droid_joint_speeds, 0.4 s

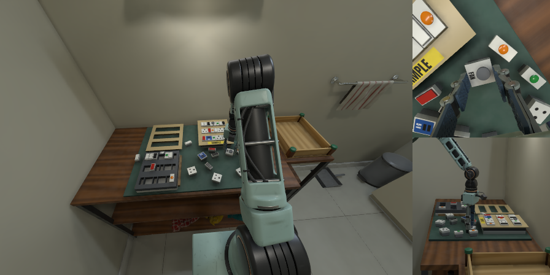R joints -5 43 -15 99 16 40 5, 537 -58 59, 0 0 -100, -41 -91 0, 44. Torso joints 420. Base. Camera 2 129 709, 71 -5 -70, -8 -100 0

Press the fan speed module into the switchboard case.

[-0.03, -0.11, -0.03, 0.00, -0.04, 0.11, 0.02, 0.76, 0.000, 0.000, 0.000, 0.000]
